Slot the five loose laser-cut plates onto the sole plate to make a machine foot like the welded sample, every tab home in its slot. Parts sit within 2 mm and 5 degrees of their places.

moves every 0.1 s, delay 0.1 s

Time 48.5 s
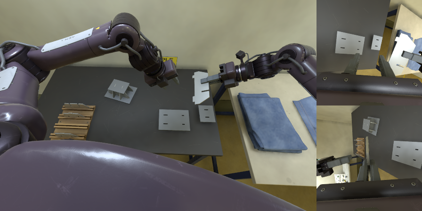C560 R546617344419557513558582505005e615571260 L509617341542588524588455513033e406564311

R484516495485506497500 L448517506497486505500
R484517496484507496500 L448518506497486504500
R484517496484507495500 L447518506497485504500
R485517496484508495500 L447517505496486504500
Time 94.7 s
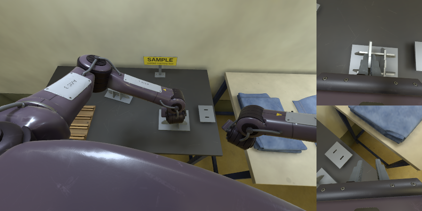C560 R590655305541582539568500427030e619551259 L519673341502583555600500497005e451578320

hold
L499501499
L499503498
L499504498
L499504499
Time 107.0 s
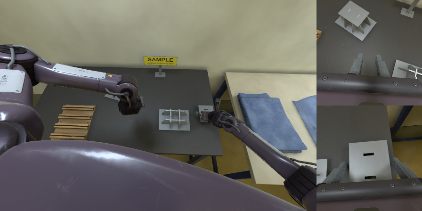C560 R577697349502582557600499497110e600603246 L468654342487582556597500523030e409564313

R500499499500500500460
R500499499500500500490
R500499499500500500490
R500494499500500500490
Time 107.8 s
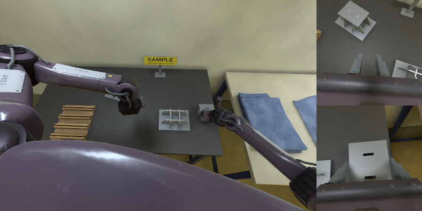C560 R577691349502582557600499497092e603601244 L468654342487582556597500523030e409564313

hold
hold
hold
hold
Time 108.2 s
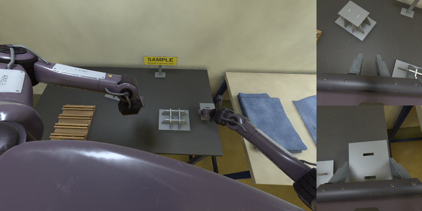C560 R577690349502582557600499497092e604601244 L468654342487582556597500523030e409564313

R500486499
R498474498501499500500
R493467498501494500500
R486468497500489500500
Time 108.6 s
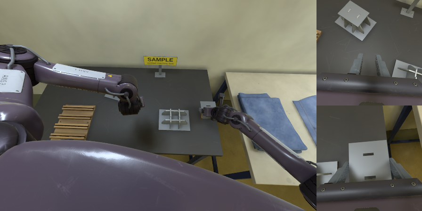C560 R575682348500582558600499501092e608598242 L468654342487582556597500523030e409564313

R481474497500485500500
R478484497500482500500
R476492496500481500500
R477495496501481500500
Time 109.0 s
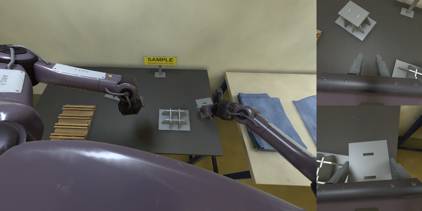C560 R566674348486582555596499526092e610594243 L468654342487582556597500523030e409564313

R476496495501481500500
R477495495500481500500
R477496494500481500500
R478496495500482500500
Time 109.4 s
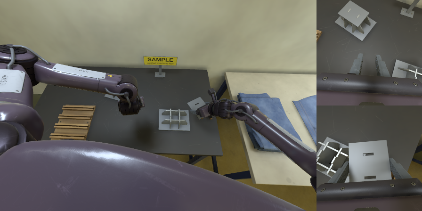C560 R556673346470582549585499553092e610593247 L468654342487582556597500523030e409564313

R478497495500482500500
R478496495500481500500
R478497494500481500500
R478496494500482501500
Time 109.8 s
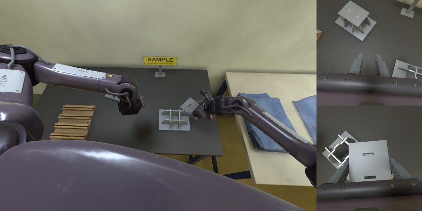C560 R546673344457582538566499575092e607591253 L468654342487582556597500523030e409564313

R478496494500482500500
R478496494500481500500 L500499498
R479496494500481500500
R479496494501482500500
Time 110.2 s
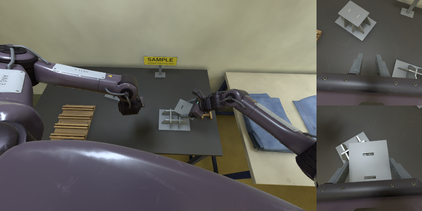C560 R536672342448582524541500591092e603589261 L468654342487582556597500523030e409564313

R479496493500482500500
R480497493500481500500
R480501494500482500500
R482507494500484500500
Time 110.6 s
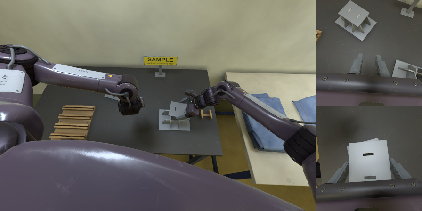C560 R527673339444582508514500599092e595587270 L468654342487582556597500523030e409564313

R489514495500489500500
R495518497501495500500e482500512
R499515498e487501508
R501508498e491500506
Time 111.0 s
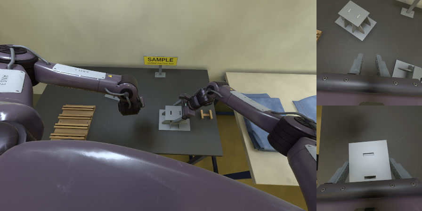C560 R524680338443582503503499600092e588587275 L468654342487582556597500523030e409564312

R502503497500500500500e495499505
R501499498
hold
hold
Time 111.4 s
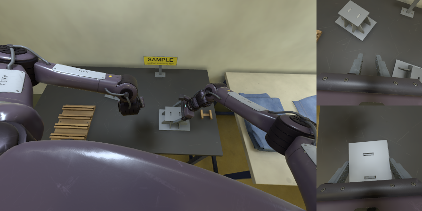C560 R524681338443582502503499600092e588587275 L468654342487582556597500523030e409564312

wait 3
R502497498
hold
R501498498
R500498498
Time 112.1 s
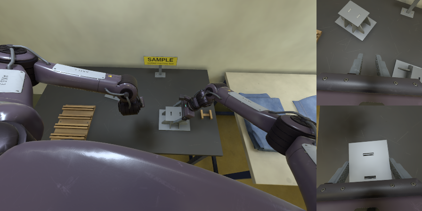C560 R524681338443582502503499600092e588586275 L468654342487582556597500523030e409564312

hold
R501499498500500501500
R501501497
R501502497
R501502498e495498505
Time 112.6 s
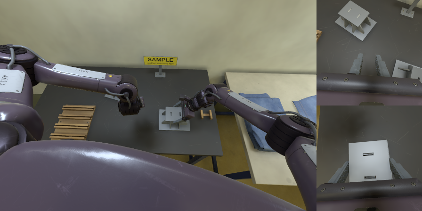C560 R524682338443582502503500600092e587587275 L468654342487582556597500523030e409564312

R501502499e495496506
R500500499
R500499498
R499499497
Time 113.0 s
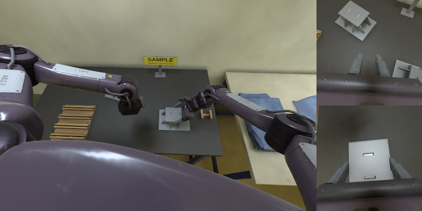C560 R524684338443582502503499600092e587586276 L468654342487582556597500523030e409564312

R500500498
hold
R501500498e496497506
R501501498e496497505
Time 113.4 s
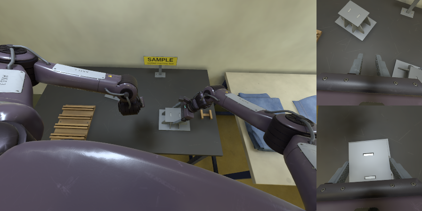C560 R524685338443582502503500600092e586586276 L468654342487582556597500523030e409564312

R501500499e495498504
Re496499503
hold
hold
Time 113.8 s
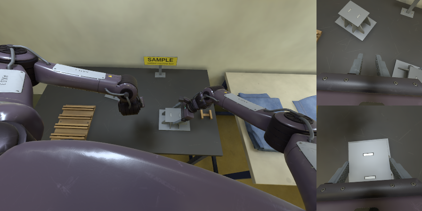C560 R524685338443582502503499600092e586585277 L468654342487582556597500523030e409564313

hold
R501501498500500500518
hold
hold
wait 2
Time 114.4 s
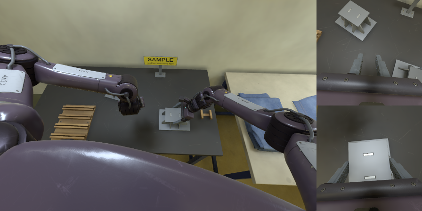C560 R524686338443582502503499600107e586585277 L468654342487582556597500523030e409564313

hold
R503493498
R510484497
R516474498
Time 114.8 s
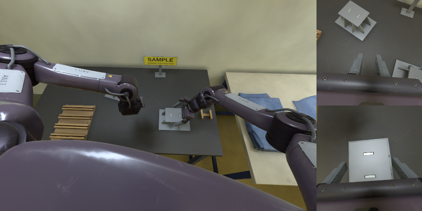C560 R526682338443582502503499600110e589584276 L468654342487582556597500523030e409564313

R521465497
R523457497
R523454497
R521455497
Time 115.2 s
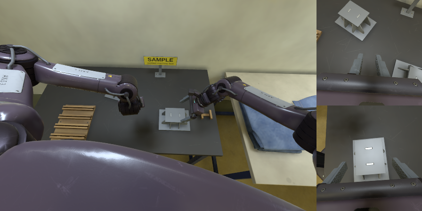C560 R535665338443582503504499600110e602575273 L468654342487582556597500522030e409564313

R518459498
R515467498
R511476498
R506485498
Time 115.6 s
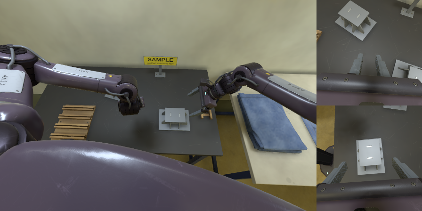C560 R542650337443582503503499600110e609567269 L468654342487582556597500523030e409564313

hold
hold
R500500499
hold
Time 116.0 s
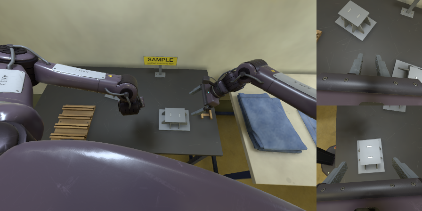C560 R543649337443582502503499600110e609566269 L468654342487582556597500523030e409564313

hold
hold
hold
hold
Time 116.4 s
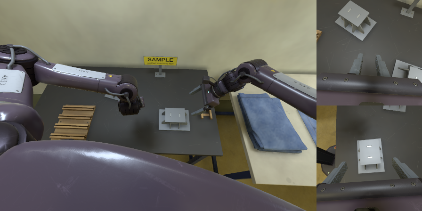C560 R543649337443582502503499600110e609566269 L468654342487582556597500523030e409564313

hold
hold
hold
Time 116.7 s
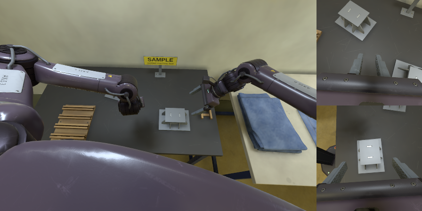C560 R543649338443582502503499600110e609566269 L468654342487582556597500523030e409564313

R500499498
done
